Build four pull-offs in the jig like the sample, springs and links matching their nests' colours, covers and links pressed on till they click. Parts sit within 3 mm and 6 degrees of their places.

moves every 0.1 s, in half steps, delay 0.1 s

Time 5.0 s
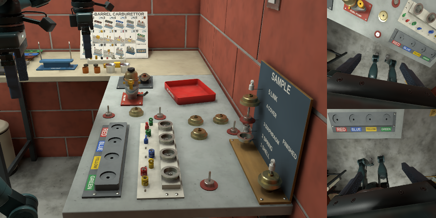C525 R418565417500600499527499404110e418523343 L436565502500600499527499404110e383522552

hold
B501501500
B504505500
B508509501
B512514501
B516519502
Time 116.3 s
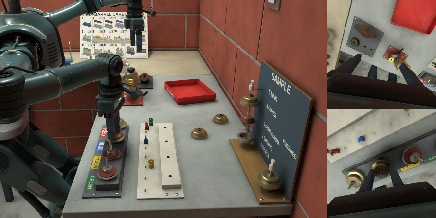C525 R462618456500600500486500401041e419560395 L469580583500600499530499405110e414538632

R500504500
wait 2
R500510500
R500518500
R500522500
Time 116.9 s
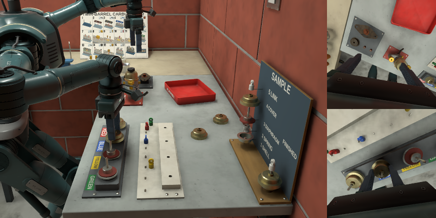C525 R462619456500600500486500401041e420560395 L469580584500600499530499405110e414538632

R500524500
R500522500
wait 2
R500514500
R498506499
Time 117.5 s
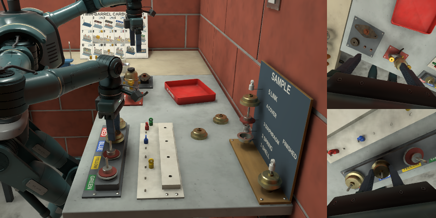C525 R462619456500600499486499401041e420560395 L469580584500600499530499405110e414538632

R500502500
R500498500500500500513
hold
hold
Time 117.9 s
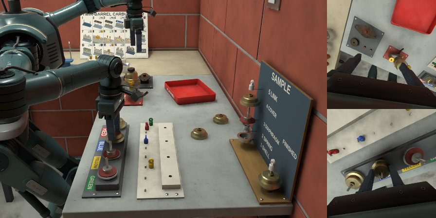C525 R462619456500600499486499401050e420560395 L469580583500600499530499405110e414538632

hold
R501498498
R501484498
R502470501
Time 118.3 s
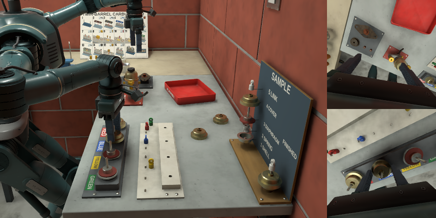C525 R462618456500600500486500401054e419560395 L469580583500600499530499405110e414538632

R516468509501498498500
R535474519501498496503
R565488534499496494500
R589500545499496494500
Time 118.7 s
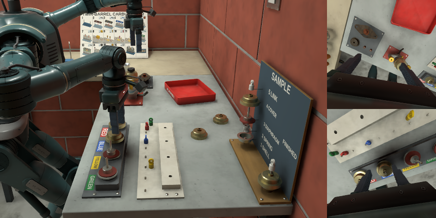C525 R470612460503600500488500401057e427560397 L469580583500600500530499405110e414538632

R601508552500494493500e591496549 Le500500500
R603506553499494492500
R603504553500494490500
R602506555502494491500
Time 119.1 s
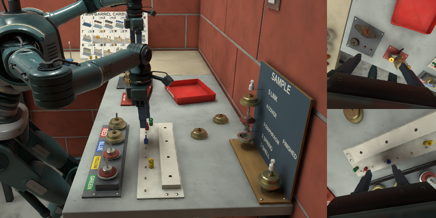C525 R491614470507600499492500400057e445559408 L469580584500600500530499405110e414538632

R604508554500494490500
R604508554499494492500
R604506554500496490500
R604506554502496491500
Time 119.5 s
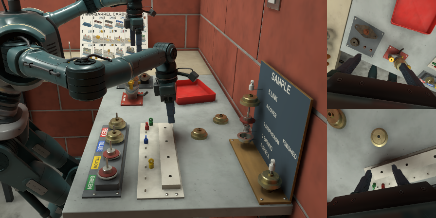C525 R512615481513599499496500400057e459560423 L469580584500600500530499405110e414538632

R606506553500494490500e551498582
R606508553500494490500
R606506553500494490500
R603508553502494491500
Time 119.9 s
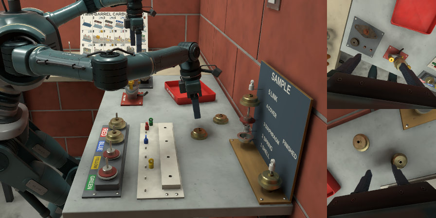C525 R534616492519598500500500400057e469561441 L469580583500600500530499405110e414538632

R595506550502494491500
R584506541500496493500
R561504529500498493500
R538504519499498494500
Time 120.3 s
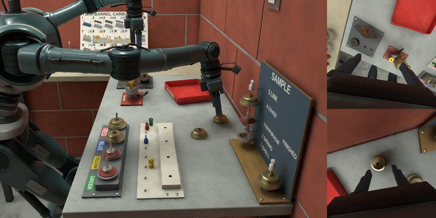C525 R551617501523597501503500400057e474562462 L469580584500600499530499405110e414538632

R518502506
R507502500
hold
hold
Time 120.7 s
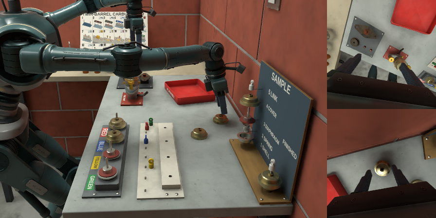C525 R553618502524597501504500400057e474562466 L469580583500600499530499405110e414538632

hold
R500508500
R500518500
R501530498
R503534500
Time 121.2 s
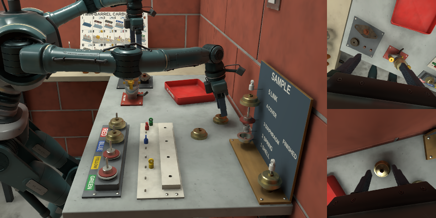C525 R553621502524597501504500400057e474564466 L469580583500600499530499405110e414538632

R501530498
R501520498500500500475
R501510498
R500506500
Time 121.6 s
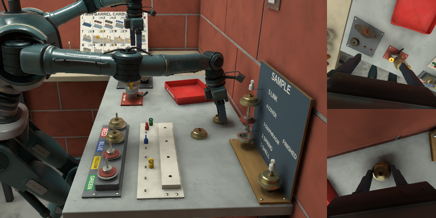C525 R554625502524597501504500400043e474566467 L469580583500600499530499405110e414538632

hold
hold
R500484500
R498462499
R497426498
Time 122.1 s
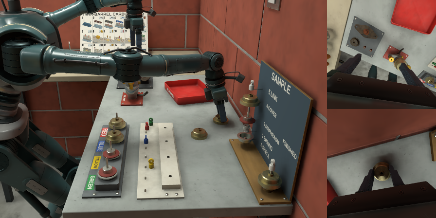C525 R554624502524597501504500400042e474564466 L469580583500600499530499405110e414538632

R490406493
R473410479
R452434461
R432464441
